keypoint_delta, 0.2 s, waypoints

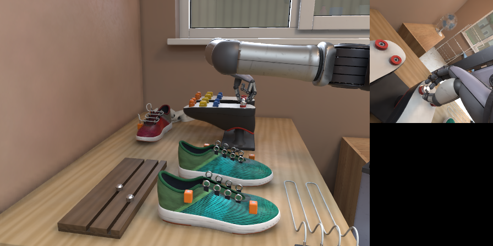R 211 210 1078, 0 100 0, 98 0 -20, 15, tips 7 25 104, 21 53 105, 4 51 104, -8 36 47. Base. Camera 382, 0 27 96, 100 0 0

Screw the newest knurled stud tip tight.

R500500500491500480510500520t505494500i500505500m501506501r500498505 B500500500
